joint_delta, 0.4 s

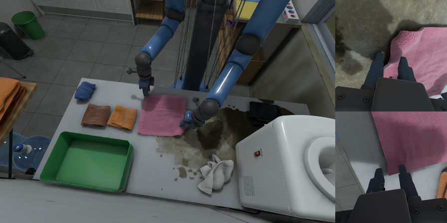R joints 21 -18 104 2 -81 -111, 328 -301 783, 10 0 -99, 99 0 10, 30. L joints -25 20 57 20 -70 20, 499 -59 776, 0 -35 -94, 0 -94 35, 30. Torso joints 753. Base. Camera 824 -121 1540, -45 -5 -89, -15 99 2

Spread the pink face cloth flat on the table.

L497506482501512499470 B500500500
